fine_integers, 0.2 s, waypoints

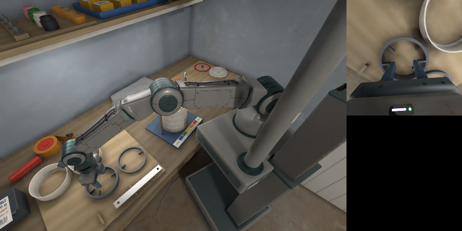R 207 680 54, 0 -1 -100, 92 -39 0, 48. Base. Camera -195 511 736, 62 -30 -73, -47 -88 -3
20737,67997,5423,26123,17349,-150,4759,0,0,0

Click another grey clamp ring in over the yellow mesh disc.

20720,68044,4542,26084,17417,-142,4759,1,4,1
